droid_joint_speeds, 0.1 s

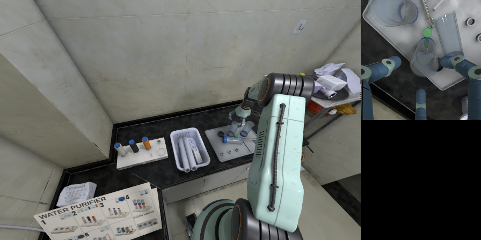R joints 36 48 79 5 43 -145, 498 -370 174, 8 -6 -99, -27 96 -8, 71, tips 0 -44 146, 38 22 146, -38 22 146. Torso joints 307. Base. Head -16 48. Camera 46 189 827, 65 -18 -74, -27 -96 0

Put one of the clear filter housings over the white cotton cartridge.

[-0.01, 0.10, 0.03, 0.01, -0.13, 0.00, 0.50, 0.000, 0.000, 0.000, 0.000, 0.000, 0.000, 0.000, 0.000, 0.000, 0.000, 0.000, 0.000, 0.00, 0.00, 0.00]
